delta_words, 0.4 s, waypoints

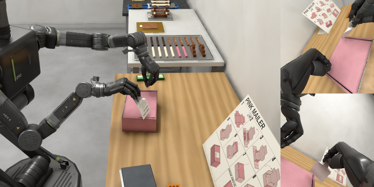R -17 705 1104, 82 58 -2, 58 -82 -1, 0, tips 11 53 120, 21 41 121, 3 57 127, -12 44 119, -27 49 109. L 36 753 1273, -9 99 -4, -78 -5 63, 0, tips 14 -42 124, 22 -52 126, 4 -50 125, -12 -51 122, -28 -53 109. Base. Camera 896, 0 54 84, 100 0 0

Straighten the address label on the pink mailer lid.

R right 16 up 2 away 80 cw 3t515518490i499496497m503474483r500500500l500500500 L right 0 tipaway 0 open 1t501498499i499504499m500500500r500500500l500500500 B500500500
